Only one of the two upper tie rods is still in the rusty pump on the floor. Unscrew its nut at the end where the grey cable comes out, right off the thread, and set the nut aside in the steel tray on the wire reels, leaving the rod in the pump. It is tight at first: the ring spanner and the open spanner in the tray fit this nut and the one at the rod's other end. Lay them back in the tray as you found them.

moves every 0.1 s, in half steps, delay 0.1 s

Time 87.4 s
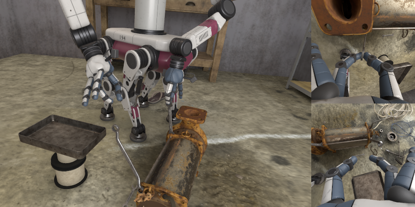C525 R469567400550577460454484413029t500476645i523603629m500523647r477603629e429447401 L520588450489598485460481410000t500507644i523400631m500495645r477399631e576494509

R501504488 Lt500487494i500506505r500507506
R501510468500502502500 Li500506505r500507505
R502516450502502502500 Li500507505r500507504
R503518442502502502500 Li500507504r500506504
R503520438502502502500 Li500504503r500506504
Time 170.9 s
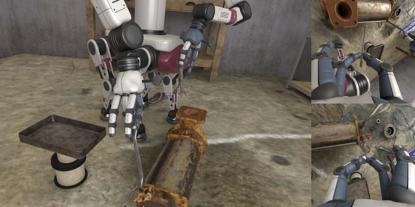C525 R492572369514595473461480410000t500495643i523578645m500505646r477578645e448445389 L530547458468587463466453419000t500506643i523422645m500490646r477423645e607493534

R602502461510500533500
R586508468509500528500e629518492
R553516480505500516500e580524504
R518522495
R480512507496500492500
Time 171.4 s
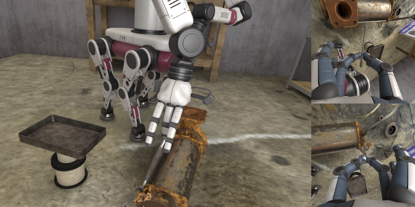C525 R513574361488598482466479408000t500495643i523578645m500505646r477578645e482448383 L530547458467587463466453419000t500506643i523422645m500490646r477423645e607493534

R445502519493500482500
R413502530489500471500
R396508537488500465500
R394520539490500465500
R402530533490500467500
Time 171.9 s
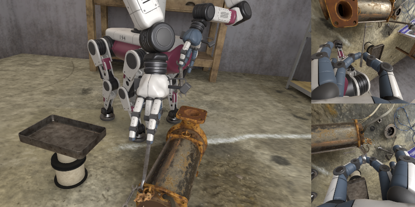C525 R497572367509596474462479410000t500495642i523578645m500505646r477578645e453445387 L530547458467587463466453419000t500506643i523422645m500490646r477423645e607493534

R411536530491500470500
R421542524491500474500
R431546521493500476500
R439548519493500476500
R439556519493502478500
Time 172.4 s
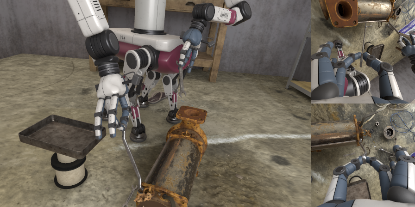C525 R476578374533588465457481412000t500495642i523578645m500505646r477578645e433452400 L530547458467587463466453419000t500506643i523422645m500490646r477423645e607493534

R443562519493502478500
R449564520493500476500
R457566518493500474500
R465560516493500478500
R475534513497500488500
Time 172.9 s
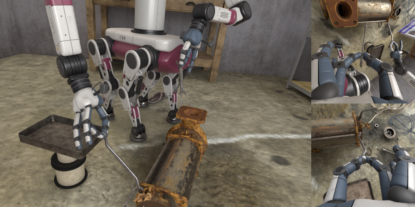C525 R462591380551575458453484413000t500495643i523578645m500505645r477578645e434470412 L530547458467587463466453419000t500506643i523422645m500490646r477423645e607493534

R488504507500500498500
R508472496505500512500
R531452487509500522500
R547442480509500526500
R553444478509500526500
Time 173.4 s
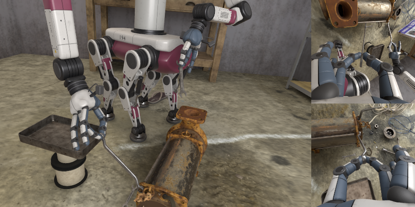C525 R464587379546579460454483413000t500495643i523578645m500505646r477578645e431460406 L530547458467587463466453419000t500506643i523422645m500490646r477423645e607493534

R559446479511500525500
R563454479511500523500e524450457
R563462479509498522500e540458452
R563464477509498524500
R571470473509500526500
